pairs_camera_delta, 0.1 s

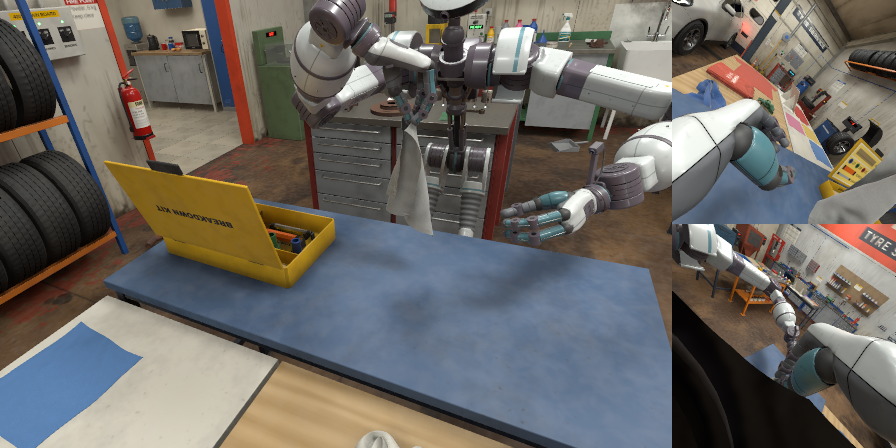R 163 -234 841, 21 84 50, 98 -17 -13, 0, tips 20 51 154, 31 66 155, 6 61 155. L 373 -9 839, -91 15 40, 27 -50 82, 36, tips 21 -30 153, 30 -86 155, 6 -86 154. Base. Camera 668, -7 -86 -51

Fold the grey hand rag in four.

R: position x=+1 y=-1 z=+0 rotation rx=-0.3 ry=-3.9 rz=-2.3 grip=+1 thumb thumb_x=+3 thumb_y=+21 thumb_z=-8 index index_x=-2 index_y=-14 index_z=-5 middle middle_x=+1 middle_y=-7 middle_z=-3 | L: position x=+0 y=+0 z=+0 thumb thumb_x=+0 thumb_y=+0 thumb_z=+0 | base forward=+0 left=+0 turn_left=+0.0
